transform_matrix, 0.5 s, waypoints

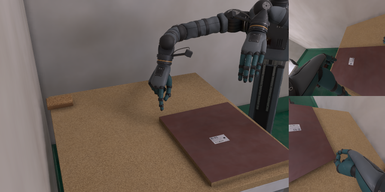R 530 -328 79, -24 13 -96, 95 -15 -26, 0, tips 33 78 95, 29 110 121, 6 41 64, -10 38 59, -22 37 55. L 512 -42 238, 0 0 -100, -100 0 0, 96, tips 15 12 123, 21 -106 124, 4 -106 125, -13 -107 122, -28 -104 102. Camera 1586 100 696, -79 -40 -47, -44 90 -2
right matrix: 0.179 0.954 -0.242 0.530 0.980 -0.150 0.133 -0.328 0.091 -0.261 -0.961 0.079; gripper: 0.000; thumb: 0.033 0.078 0.095; index: 0.029 0.110 0.121; middle: 0.006 0.041 0.064; ring: -0.010 0.038 0.059; little: -0.022 0.037 0.055
left matrix: 0.001 -1.000 -0.001 0.512 -1.000 -0.001 0.002 -0.042 -0.002 0.001 -1.000 0.238; gripper: 0.096; thumb: 0.015 0.012 0.123; index: 0.021 -0.106 0.124; middle: 0.004 -0.106 0.125; ring: -0.013 -0.107 0.122; little: -0.028 -0.104 0.102

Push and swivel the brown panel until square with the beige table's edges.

right matrix: 0.161 0.947 -0.279 0.572 0.983 -0.129 0.131 -0.342 0.088 -0.295 -0.951 0.055; index: 0.030 0.110 0.121
left matrix: 0.000 -1.000 -0.002 0.512 -1.000 0.000 0.003 -0.042 -0.003 0.002 -1.000 0.238
